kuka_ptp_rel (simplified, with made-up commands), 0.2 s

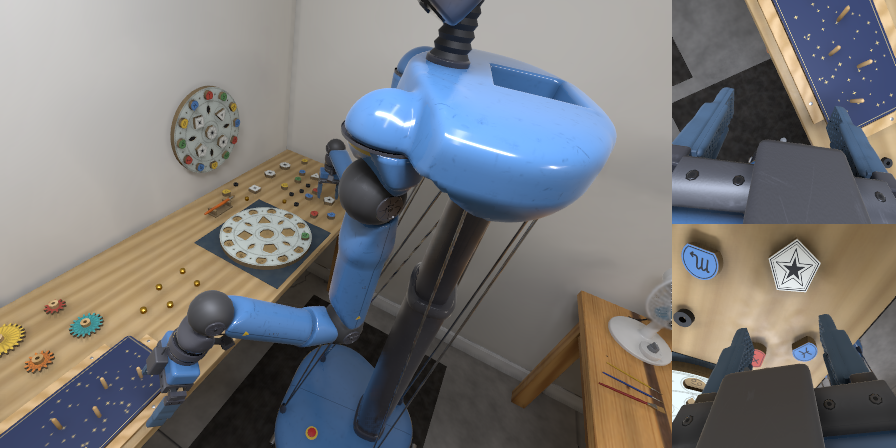R joints 48 7 100 1 -108 17, 345 -508 70, 1 1 -100, -91 -42 -1, 66. L joints 44 -7 133 -1 -94 1, 356 487 187, 36 38 -85, 72 -70 0, 94. Torso joints 774. Base. Camera 27 706 880, 17 -78 -61, -94 -32 15

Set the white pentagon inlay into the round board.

R: PTP_REL {A1 2.69, A2 3.68, A3 -5.71, A4 -0.35, A5 1.94, A6 -3.52}
L: PTP_REL {A1 0.10, A2 0.05, A3 -0.09, A4 0.08, A5 0.03, A6 -0.07}
